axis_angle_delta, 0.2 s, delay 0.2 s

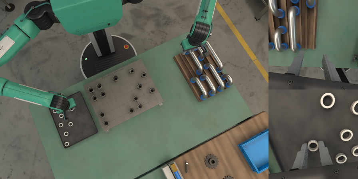R 492 -305 880, -1 -1 -100, 14 -99 1, 24. L 435 441 1077, 0 0 -100, 0 -100 0, 42. Base. Camera 784 20 2081, -23 7 -97, 32 95 -1

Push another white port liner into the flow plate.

right position: 0.5 1.1 2.3; gripper: 1.9
left position: 0.0 0.0 0.0
base: 0.0 0.0 0.0
